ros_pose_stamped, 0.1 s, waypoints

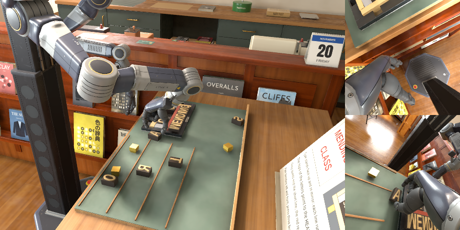R 418 -97 57, -3 1 -100, -98 18 3, 33, tips 15 14 124, 15 80 125, 7 44 74, -10 40 66, -22 39 59. L 164 126 -10, -52 -22 -82, -84 -3 54, 96, tips 15 12 123, 21 -106 124, 4 -106 125, -13 -107 122, -28 -104 102. Base. Camera 707 -953 645, -22 83 -51, 96 27 3
right_pose: {position: {x: 0.4182, y: -0.0973, z: 0.0569}, orientation: {x: 0.638, y: -0.770, z: -0.016, w: 0.008}}
right_gripper: {position: 0.0328}
right_thumb: {thumb_x: 0.0152, thumb_y: 0.0140, thumb_z: 0.1240}
right_index: {index_x: 0.0149, index_y: 0.0797, index_z: 0.1254}
right_middle: {middle_x: 0.0066, middle_y: 0.0439, middle_z: 0.0738}
right_ring: {ring_x: -0.0096, ring_y: 0.0403, ring_z: 0.0657}
right_little: {little_x: -0.0216, little_y: 0.0392, little_z: 0.0590}
left_pose: {position: {x: 0.1635, y: 0.1264, z: -0.0096}, orientation: {x: 0.708, y: -0.640, z: -0.124, w: 0.269}}
left_gripper: {position: 0.0960}
left_thumb: {thumb_x: 0.0151, thumb_y: 0.0120, thumb_z: 0.1231}
left_index: {index_x: 0.0211, index_y: -0.1057, index_z: 0.1242}
left_middle: {middle_x: 0.0040, middle_y: -0.1062, middle_z: 0.1253}
left_ring: {ring_x: -0.0125, ring_y: -0.1069, ring_z: 0.1215}
left_little: {little_x: -0.0281, little_y: -0.1044, little_z: 0.1022}
base: {forward: 0.0000, left: 0.0000, turn_left: 0.000}

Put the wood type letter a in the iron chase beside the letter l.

right_pose: {position: {x: 0.4182, y: -0.0973, z: 0.0369}, orientation: {x: 0.634, y: -0.773, z: -0.014, w: 0.008}}
right_thumb: {thumb_x: 0.0152, thumb_y: 0.0144, thumb_z: 0.1240}
right_index: {index_x: 0.0149, index_y: 0.0785, index_z: 0.1248}
right_middle: {middle_x: 0.0066, middle_y: 0.0433, middle_z: 0.0730}
right_ring: {ring_x: -0.0097, ring_y: 0.0415, ring_z: 0.0642}
right_little: {little_x: -0.0212, little_y: 0.0393, little_z: 0.0581}
left_pose: {position: {x: 0.1640, y: 0.1264, z: -0.0095}, orientation: {x: 0.710, y: -0.641, z: -0.123, w: 0.265}}
